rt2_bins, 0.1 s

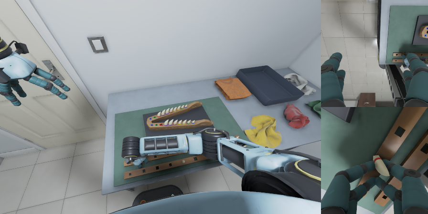R 321 57 47, 9 -1 -100, -86 -50 -7, 7, tips 18 -5 127, 19 18 132, -19 6 130, -19 -3 130. L 469 302 430, 0 0 -100, 0 -100 0, 112, tips 19 66 131, 19 -66 131, -19 -66 131, -19 66 131. Base. Head -12 52. Camera 127 -14 712, 60 -13 -79, -21 -98 0

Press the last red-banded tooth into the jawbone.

0 128 128 128 128 128 128 255 128 121 134 128 141 137 128 139 137 128 118 137 128 128 128 128 128 128 0 128 128 128 128 128 128 128 128 128 128 128 128 128 128 128 128 128
